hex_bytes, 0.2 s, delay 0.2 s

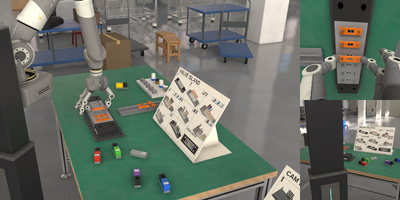R -261 733 1485, -1 100 -1, -93 -1 -37, 61, tips 0 -44 176, 30 94 176, 0 41 178, -30 108 170. Base. Camera 809, 0 42 91, 100 0 0

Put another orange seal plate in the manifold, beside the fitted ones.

800800800800800800B26800800800800800800800800800800800800800800800
